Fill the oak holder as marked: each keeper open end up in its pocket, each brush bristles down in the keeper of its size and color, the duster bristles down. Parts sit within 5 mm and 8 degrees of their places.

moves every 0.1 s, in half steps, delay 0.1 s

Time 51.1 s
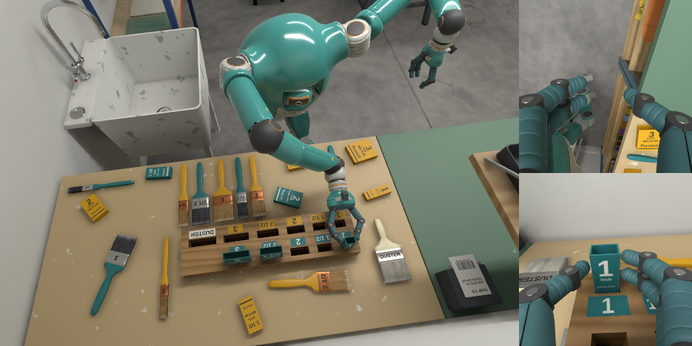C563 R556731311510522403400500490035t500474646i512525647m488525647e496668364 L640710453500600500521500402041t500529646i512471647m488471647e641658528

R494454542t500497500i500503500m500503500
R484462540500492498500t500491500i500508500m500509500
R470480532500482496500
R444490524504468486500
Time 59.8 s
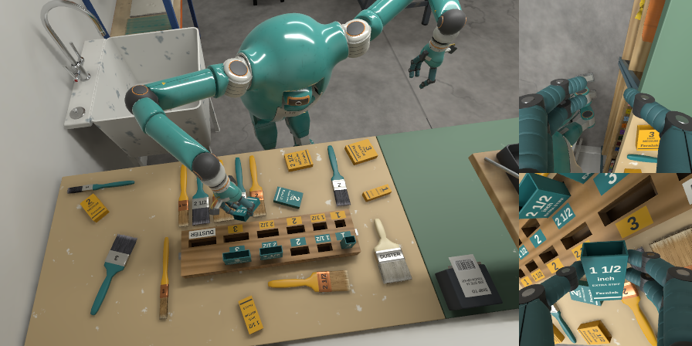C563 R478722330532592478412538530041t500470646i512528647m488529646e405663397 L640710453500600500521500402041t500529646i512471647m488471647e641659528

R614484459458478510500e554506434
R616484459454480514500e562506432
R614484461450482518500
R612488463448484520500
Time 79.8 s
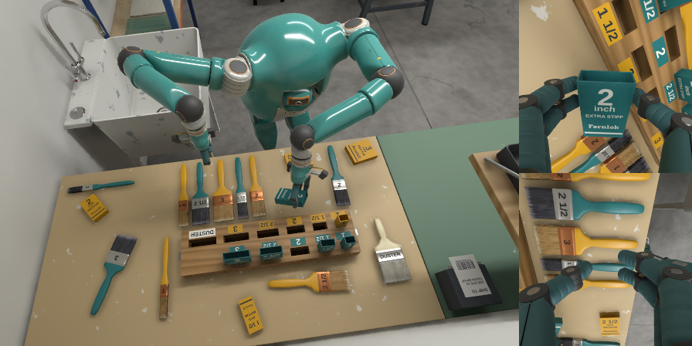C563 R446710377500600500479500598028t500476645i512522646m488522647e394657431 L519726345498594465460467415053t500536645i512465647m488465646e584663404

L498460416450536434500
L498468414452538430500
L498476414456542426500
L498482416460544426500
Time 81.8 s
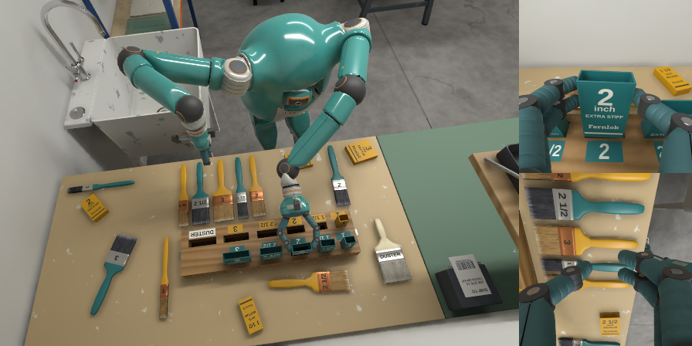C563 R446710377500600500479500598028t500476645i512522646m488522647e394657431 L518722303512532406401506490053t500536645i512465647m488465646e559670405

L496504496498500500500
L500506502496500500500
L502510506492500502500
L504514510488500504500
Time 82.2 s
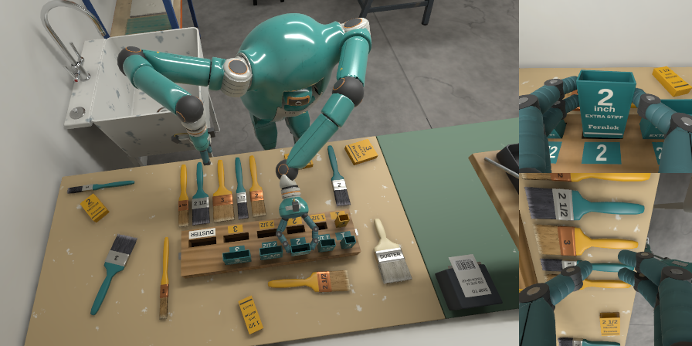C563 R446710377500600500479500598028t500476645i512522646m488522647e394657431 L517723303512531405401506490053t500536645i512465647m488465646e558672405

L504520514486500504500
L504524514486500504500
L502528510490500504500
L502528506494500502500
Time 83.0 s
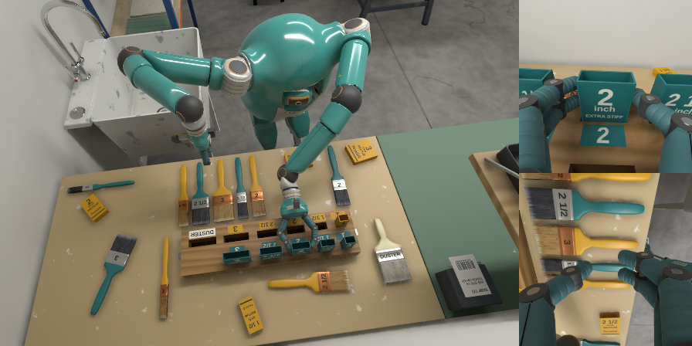C563 R446710377500600500479500598028t500476645i512522646m488522647e394657431 L518732306511519402401501489053t500536645i512465647m488465646e559679404

hold
Lt500496499i500503499m500503500
Lt500499500i500501500m500501500
L500500502t500501500i500499500m500499500
L500496504t500502500i500498500m500498500
L498488510t500503500i500497500m500497500
L498476518i500497500m500497500
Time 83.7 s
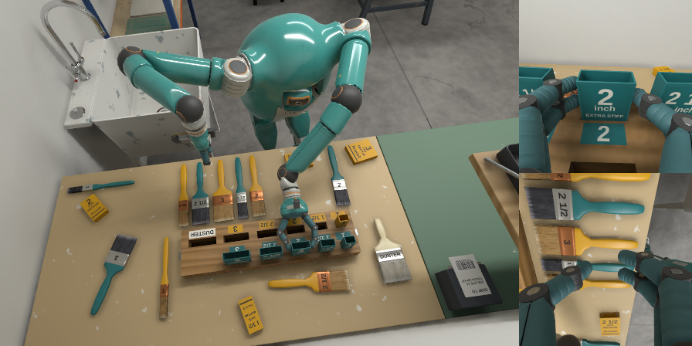C563 R446710377500600500479500598028t500476645i512522646m488522647e394657431 L518732307511519403401501489056t500537645i512464647m488464647e559678404

L498460532t500502500
R498500500500502500500 L496452544t500504500i500496500m500496500e510438506
R482502496504514500500 L500462546502498502500t500512500i500488500m500488500e508442508
R462504490508528500500 L508476548504496506500t500515500i500485500m500485500
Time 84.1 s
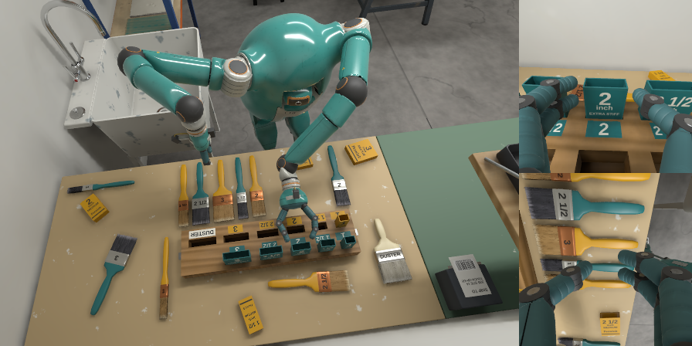C563 R446710377500600500480500598028t500476645i512522646m488522647e394657431 L517724313511519402401501489063t500540645i512461647m488461647e561669404

R444506486510550504500 L528482560512490518500
R430508484512572508500 L548478574520482532500
R422510484510582510500 L562482582528474546500
R416510486508586512500e502486508 L568482582532470554500e596448515
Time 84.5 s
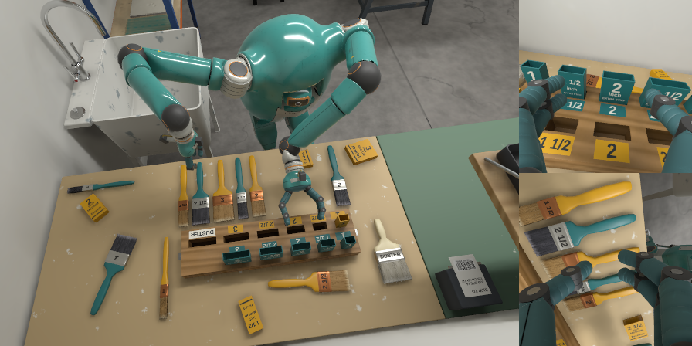C563 R436711375499600507508494599028t500476645i512522646m488522647e395656433 L522720324514527405402492484090t500554646i512447647m488447647e569657406

R410512489506586514500e500488506 L572482582534466556500e602454521
R406516489506584516500e504488504 L574484580532462554500e606466525
R404518491504584516500e506488502 L578490580532460550500e606480529
R402516493500582516500e506490500 L582490582530458548500e606484537
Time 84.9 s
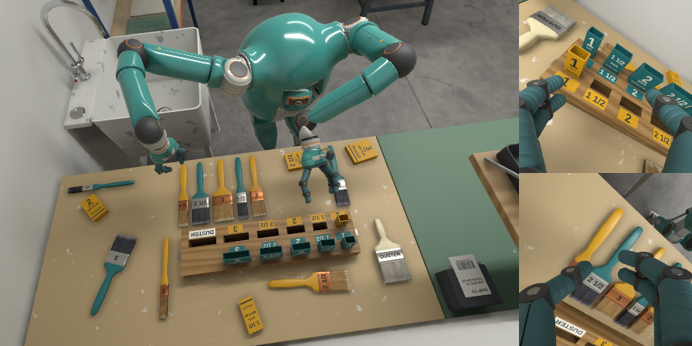C563 R415714372497599515573491568028t500476645i512522646m488522647e396653434 L538716345518557420421460454092t500555646i512446647m488446647e591647410

R400514495498580518500e504490500 L582486582528458544500e604484545
R400516497498578518500e504494494 L582490584526458540500e600490551
R398516497494580518500e502496494 L584490584524458536500e598492561
R400518499492580516500e502498492 L584492582524460532500e594498567
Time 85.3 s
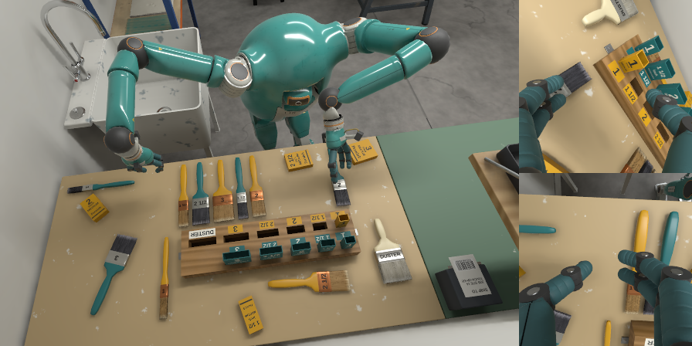C563 R393717370496598518599502513028t500476645i512522646m488522647e397651434 L556713363517577439454451426092t500555646i512446647m488446647e614644420

R400518501490580516500e500500490 L586490584526458532500e592502577
R404518503488582514500e500502490 L586492584526458530500e588506585
R408518505486584514500e500504490 L586492584524460526500e581508592
R410518507486584512500e498508488 L588494585524460524500e575512600
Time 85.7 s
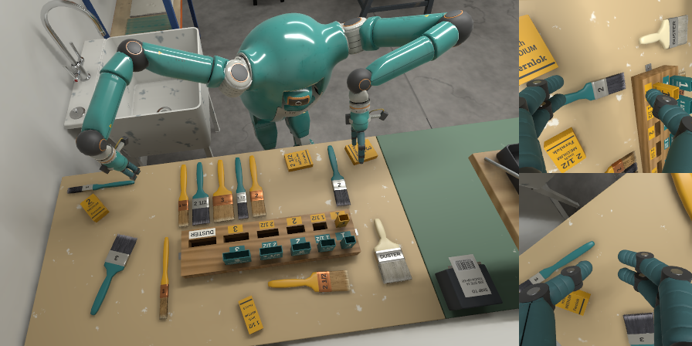C563 R374721370495599515591510461028t500476645i512522646m488522647e397651431 L572712379514589456485458411092t500555646i512446647m488446647e633644437

R414520508484584510500e496510486 L586494584524460522500e565516602
R416524510484584510500e496512486 L584494584524458518500e555520604
R420534514484576506500 L586494586524458516500e547524608
R430540514484560504500 L584496586524460514500
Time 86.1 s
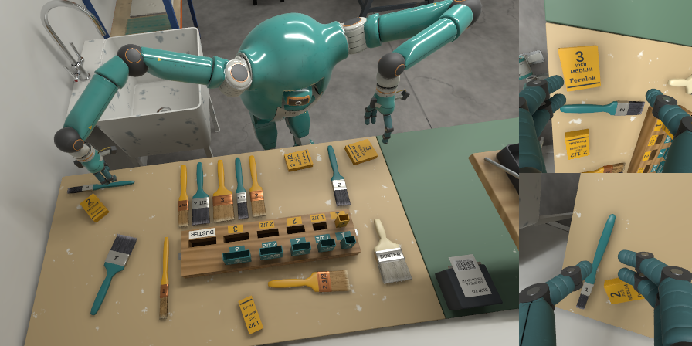C563 R352726371495600507541508409028t500476645i512522646m488522647e396653428 L593710401507597477523476406092t500555646i512446647m488446647e648647460

R452542510488536502500 L584496586524460512500
R476540506494514502500 L586496586522458510500
R492526502498504500500 L586498586520456508500
L587500588516458504500
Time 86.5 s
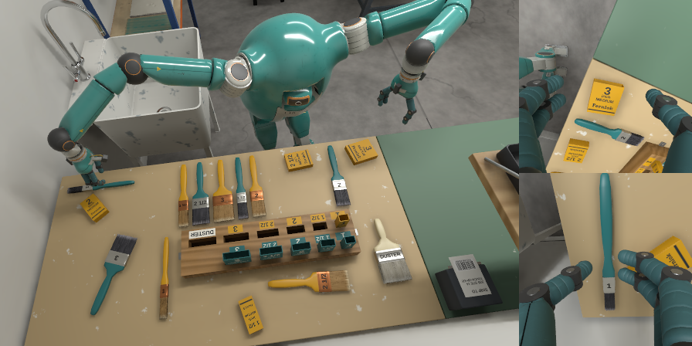C563 R341735373495600500511500401028t500476645i512522646m488522647e395658424 L611709420502600494552494415092t500555646i512446647m488446647e654654483

L585500590510462502500
L583500592506466500500
L576502586502474498500e477550604
L568502576498482498500e471550592
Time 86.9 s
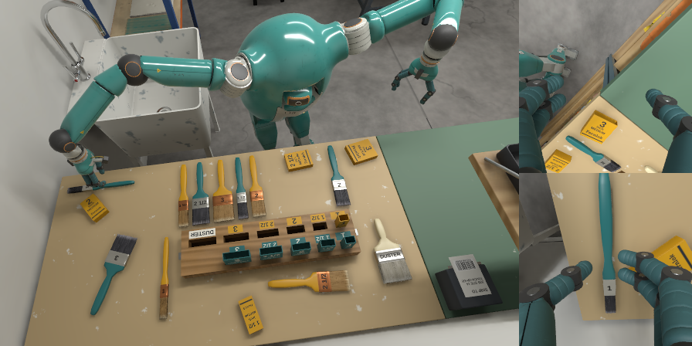C563 R341736373495600500511500401028t500476645i512522646m488522647e395658424 L629709439499600502574502433092t500555646i512446647m488446647e653664508

L552504558e472536570
L536504542498498498500e476520546
L516500520
hold
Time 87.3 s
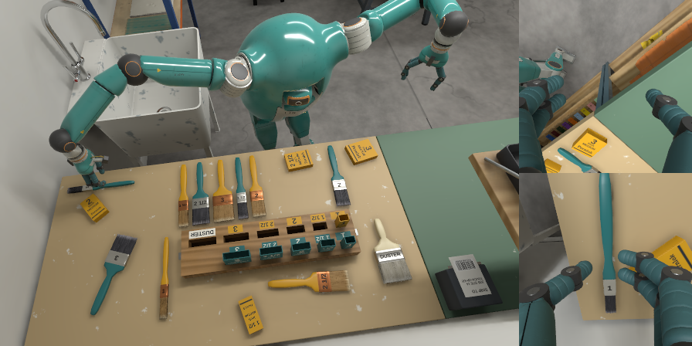C563 R341736373495600500511500401028t500476645i512522646m488522647e395658424 L641710453499600500579501439092t500555646i512446647m488446647e647672524

hold
hold
R498512498
R498524496
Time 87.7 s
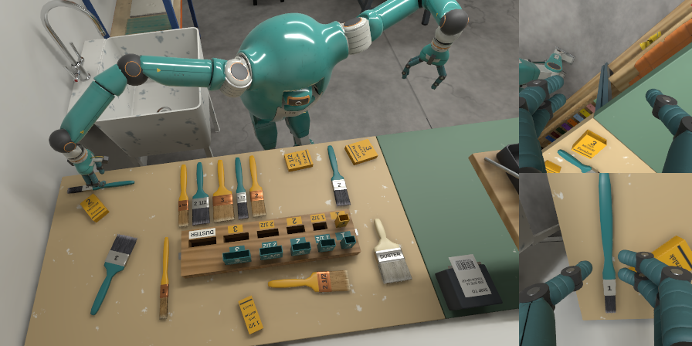C563 R341736373495600500511500401028t500476645i512522646m488522647e395658424 L641710453500600500579500439092t500555646i512446647m488446647e646672525

R498538494
R498546494500500502500
R498546496
R500540498t500503500i500497500m500497500
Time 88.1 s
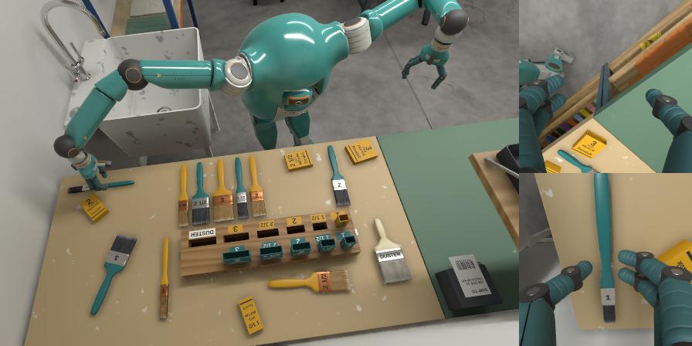C563 R340743372495600500510500401028t500476645i512522646m488522647e395660421 L641710453500600500579500439092t500555646i512446647m488446647e646672525

R500530500t500504499i500497499m500497499
R500522500t500502500i500498500m500498500
Rt500504499i500497499m500497499
R500504500t500508497i500493498m500493498
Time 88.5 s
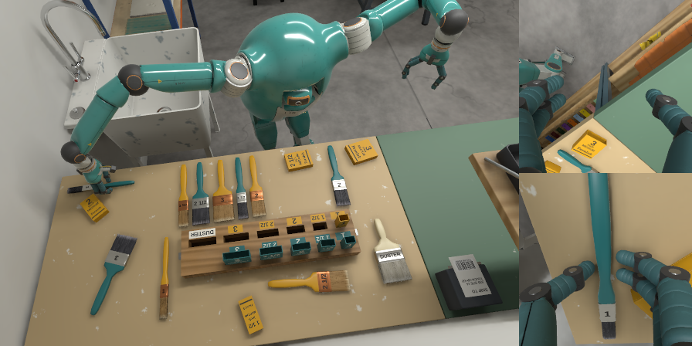C563 R340750372494600500510500401023t500479645i512520646m488519646e395662418 L641710453500600500579500439092t500555646i512446647m488446647e646672525

Rt500512496i500491498m500490497 L500500500
Rt500516494i500487496m500487496
Rt500517493i500486495m500487495
Rt500517493i500485495m500486495
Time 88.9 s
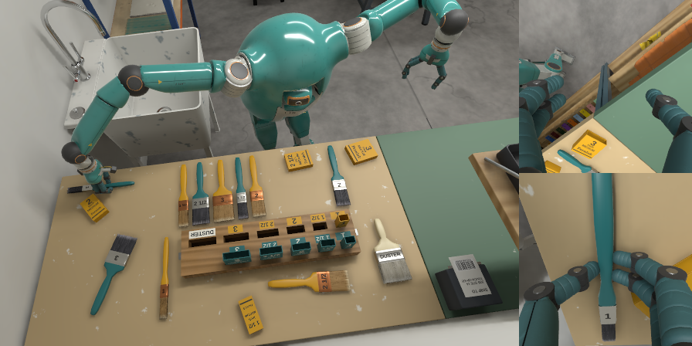C563 R340751372494600499510500401012t500486643i512515645m488514645e395663417 L641710453500600500579500439092t500555646i512446647m488446647e646672525

Ri500484495
Ri500484494
Rt500517492 L500500500
R500498500
R506484498
R516464494502498500500e498488526
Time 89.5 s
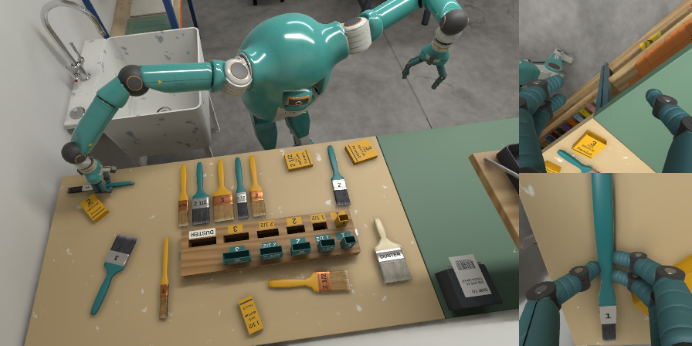C563 R340751372494600500510500401010t500487643i512514645m488513645e395662418 L641710453500600500579500439092t500555646i512446647m488446647e646672525

R538444486504486500500
R564432478508474500500
R584432472508460500500
R598438465506446498500
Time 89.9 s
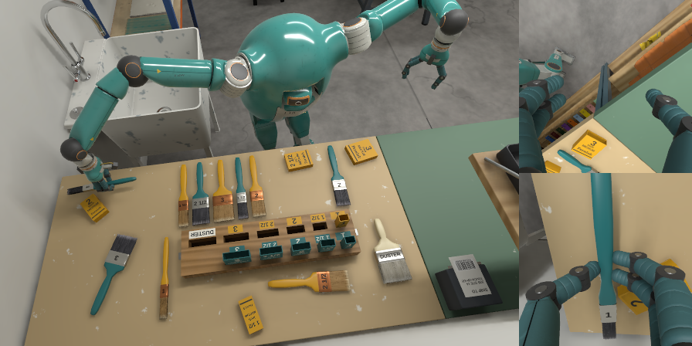C563 R349740369494600502521503402010t500487643i512514645m488513645e395657424 L641710453500600500579500439092t500555646i512446647m488446647e646672525

R604444463502436498500e504480532
R606450465498432498500e502486532
R608454467494432500500e502490530
R610456467492430502500e502492526
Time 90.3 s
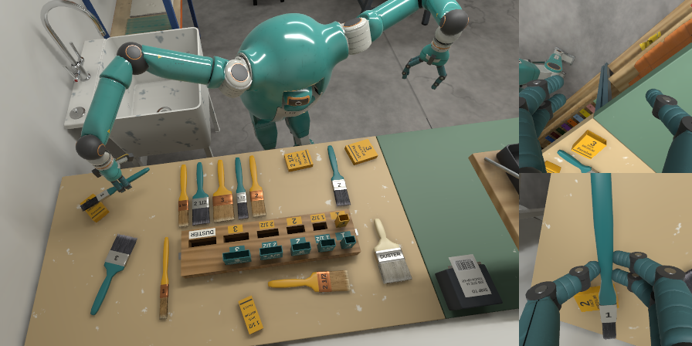C563 R371727362493600501562505422010t500487643i512514645m488513645e396652431 L641710453500600500579500439092t500555645i512446647m488446647e647672525

R612458467488430506500e500496522
R612462467486432508500e500498516
R614462467486432510500e500500506
R612464469486436514500e498502496
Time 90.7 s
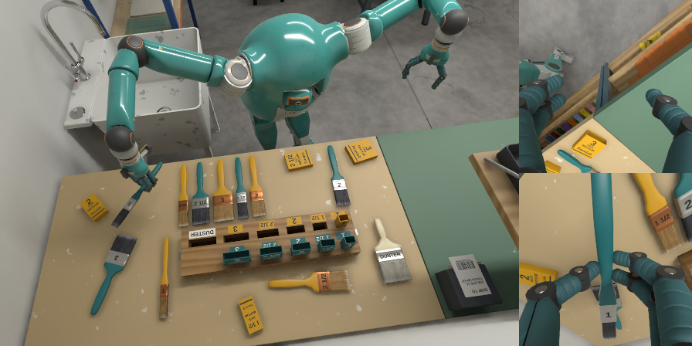C563 R392719356491599490590504457010t500487643i512514645m488513645e397651436 L641710453500600500579500439092t500555646i512446647m488446647e647672525

R614464469486436516500e498504484
R616464469486438518500e500506472
R616466469486438522500e500510456
R616466467484438524500
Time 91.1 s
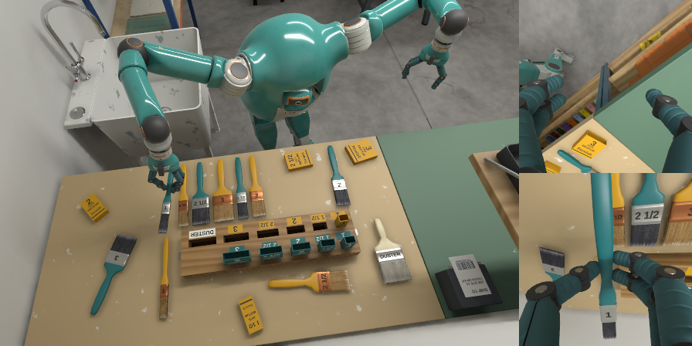C563 R420710348488595473598516510010t500487643i512514645m488513645e397652432 L641710453500600500579500439092t500555646i512446647m488446647e647672525

R616468469484440526500
R618470469486440530500
R616470469486442532500
R616470471486442534500
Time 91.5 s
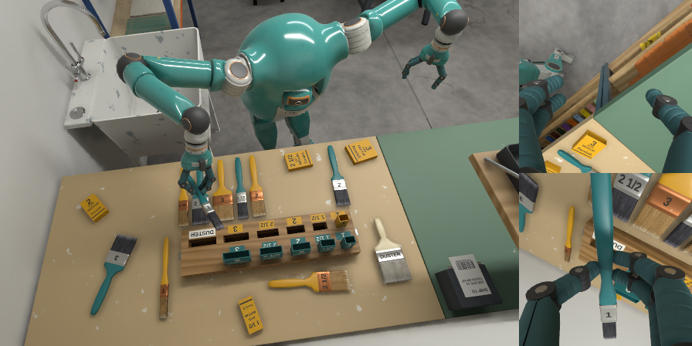C563 R445702342485588456578538549010t500487643i512514645m488513645e398655417 L641710453500600500579500439092t500555646i512446647m488446647e646672525

R616470471484442538500
R614470471484444540500
R614472471484444544500e579536386
R614474471482446546500e591524399
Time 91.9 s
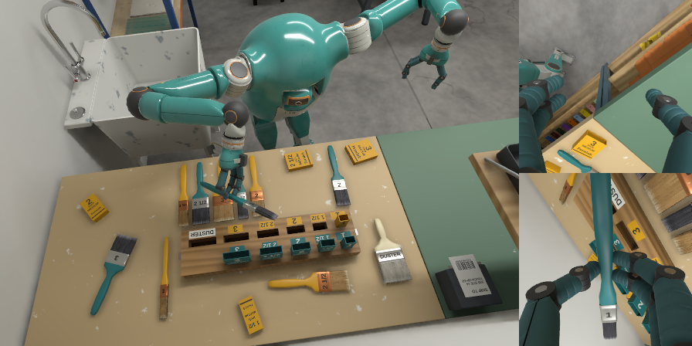C563 R467696336484579441543559568010t500487643i512514645m488513645e409664390 L641710453500600500579500439092t500555646i512446647m488446647e646672525

R614474473480446550500e600516413
R612476475480448552500e596498433
R610476473478448556500e590474453
R608476473476450560500e586472464
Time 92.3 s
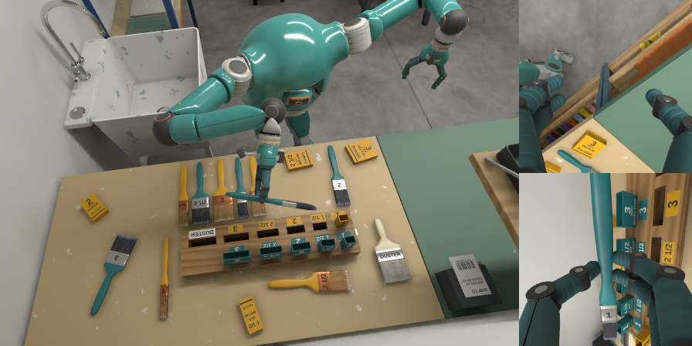C563 R495690329486562423483575564010t500487643i512514645m488513645e430667371 L641710453500600500579500439092t500555646i512446647m488446647e647672525

R606478475474454562500e588464473
R604482473472456566500e584468480
R604478473470458568500e582460490
R604484473472462570500e584460496
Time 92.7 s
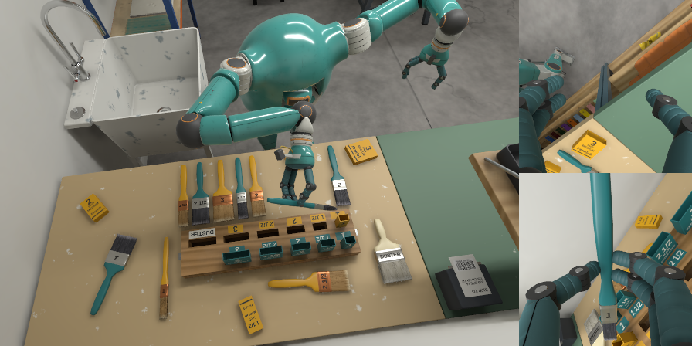C563 R518684323491540409431563534010t500487643i512514645m488513645e449659365 L641710453500600500579500439092t500555646i512446647m488446647e647672525

R604484471470466568500e588474497
R606486469470470566500e584488498
R600494467474476558500e582492502
R590504467478480548500
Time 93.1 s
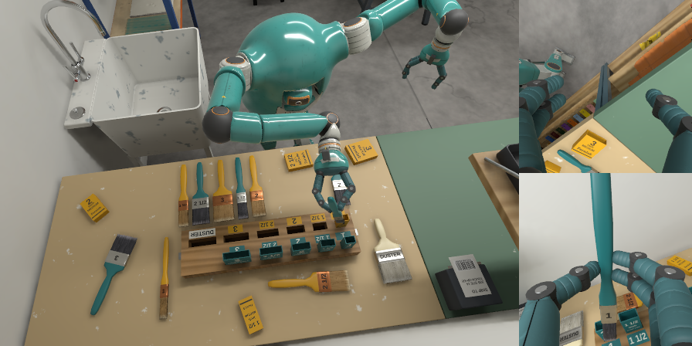C563 R542680316502516401403523502010t500487643i512514645m488513645e469653364 L641710453500600500579500439092t500555646i512446647m488446647e647672525

R568512474486486528500
R540524478494492512500
R518518486
hold
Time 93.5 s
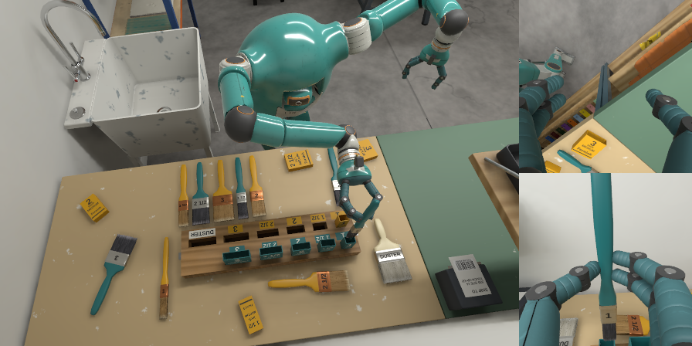C563 R557682310509506401400498491010t500487643i512514645m488513645e481655365 L641710453500600500579500439092t500555646i512446647m488446647e647672525

hold
hold
R498512502502502498500e504502500
R500524502502502496500e512500502
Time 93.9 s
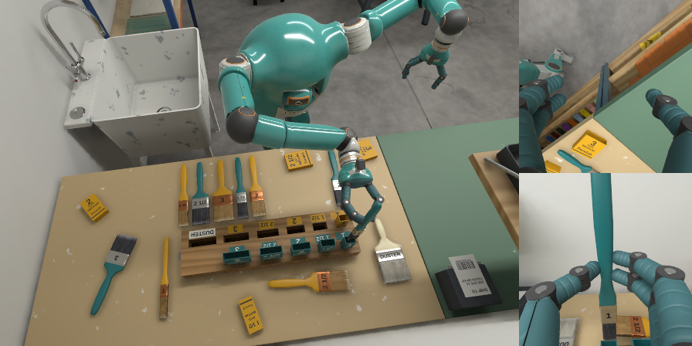C563 R558683310510506401401498490010t500487643i512514645m488513645e481655365 L641710453500600500579500439092t500555645i512446647m488446647e646672525

R502524500502502498500e512500502
R500520500e514496504
R500522500e510494504
R500526502e512500502
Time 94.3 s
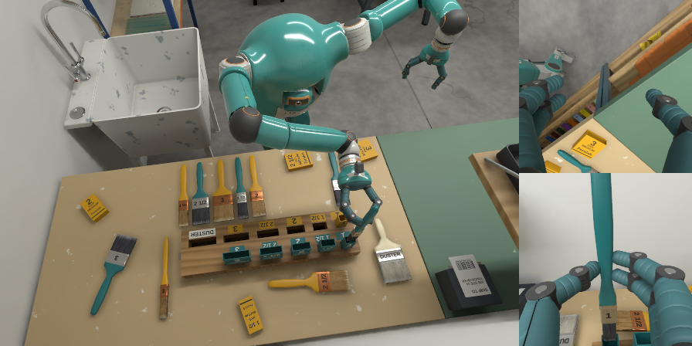C563 R557688310508507401400500492010t500487643i512514645m488513645e484655365 L641710453500600500579500439092t500555646i512446647m488446647e647672525

R500532500e514502502
R500540500e514508500
R500548500e518512500
R500548500e524506504
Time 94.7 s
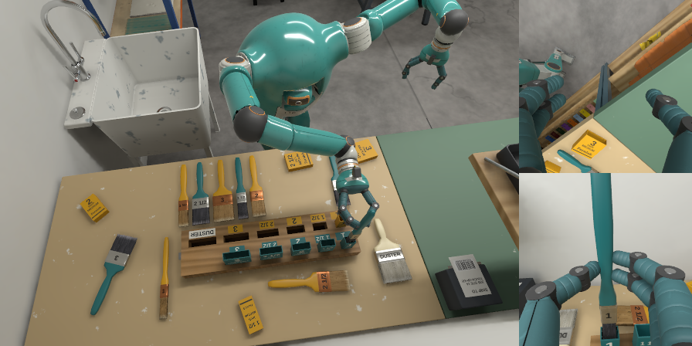C563 R558695310508507401400500492010t500487643i512514645m488513645e487656365 L641710453500600500579500439092t500555646i512446647m488446647e646672525

R502540502e522510502
R502534502e514516498
R500536500
R500532498
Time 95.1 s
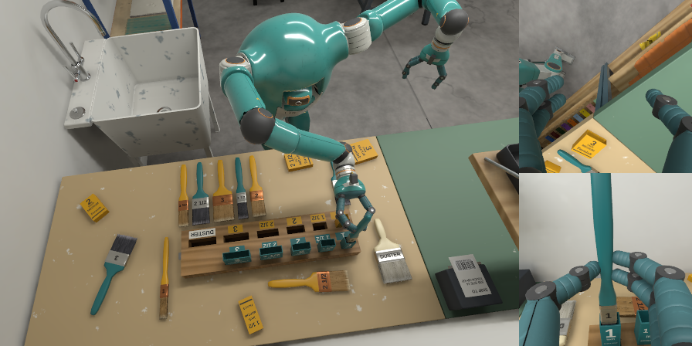C563 R558704310508507401400500492010t500487643i512514645m488513645e491658365 L641710453500600500579500439092t500555646i512446647m488446647e646672525

R500528500
R500522502
R500520502
R500516500
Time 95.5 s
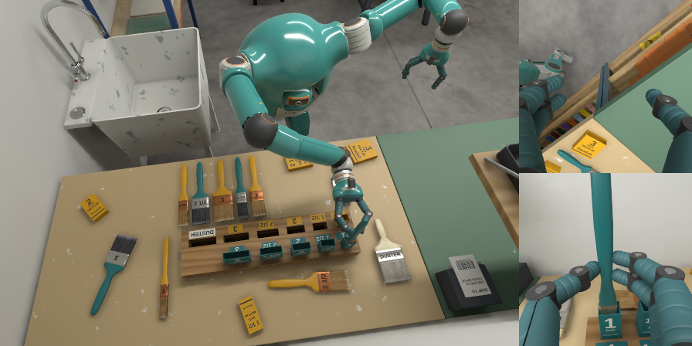C563 R558710310508507401400500492010t500487643i512514645m488513645e492662365 L641710453500600500579500439092t500555646i512446647m488446647e646672525

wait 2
Rt500512495i500488496m500489496
Rt500504499i500496499m500496499
Rt500499500i500501500m500501500
Rt500498500i500502500m500502500
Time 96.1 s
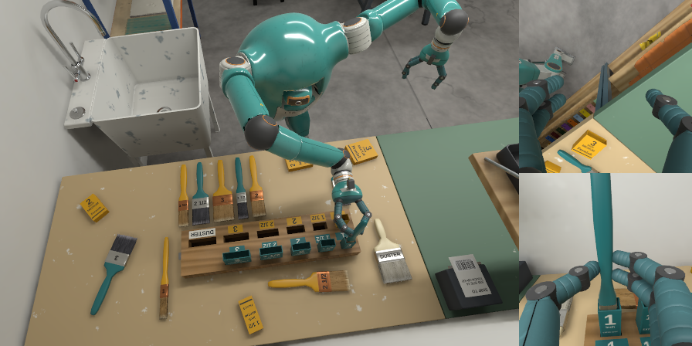C563 R558712310508507401400500492012t500486644i512515646m488514646e493664364 L641710453500600500579500439092t500555646i512446647m488446647e646672525

Rt500497500i500503500m500503500
Rm500503500
Rt500498500i500502500m500503500
Rt500497500i500502500m500504500
Rt500496501i500503501m500503501
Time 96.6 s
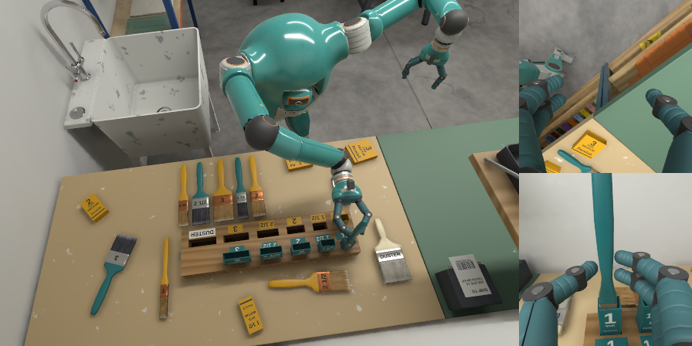C563 R558712310508507401400500492018t500482644i512518646m488517646e493664364 L641710453500600500579500439092t500555646i512446647m488446647e646672525

Rm500503501
R500500502t500497501
R498496516i500501500e508486506
R498492534e516470512
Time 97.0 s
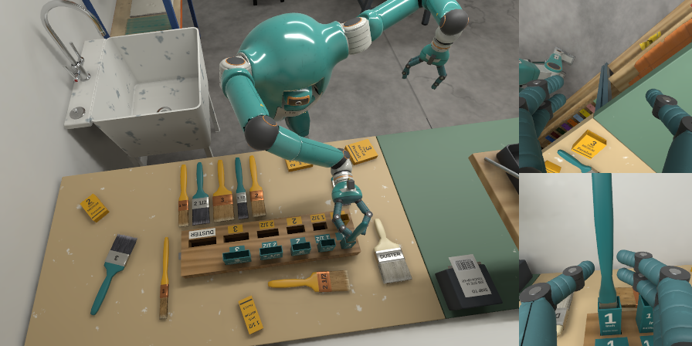C563 R558712310508507401400500492025t500479645i512521647m488521647e493664364 L641710453500600500579500439092t500555646i512446647m488446647e646672525

R496488552e514470512
R492486558t500495500i500505500m500505500e512468516
R484484548506502500500t500487500i500513500m500513500e498464512
R472484530518506502500t500486500i500514500m500514500e476464506
